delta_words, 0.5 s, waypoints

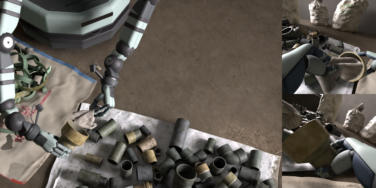R -180 1516 646, 60 79 14, 57 -30 -76, 61, tips 12 5 105, 17 78 105, 3 78 105, -10 71 102. L -74 1440 746, -67 54 -51, -58 5 82, 4, tips 13 -27 105, 18 -43 106, 3 -44 106, -11 -39 102. Camera 1555, 6 86 50, 100 -7 0

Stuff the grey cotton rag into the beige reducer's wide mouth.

R up 1 tipaway 0 close 15t503528496i499482499m500489499r500500500 L left 25 down 22 near 29 tipaway 0 close 4t503467485i497520491m501511494r500501499
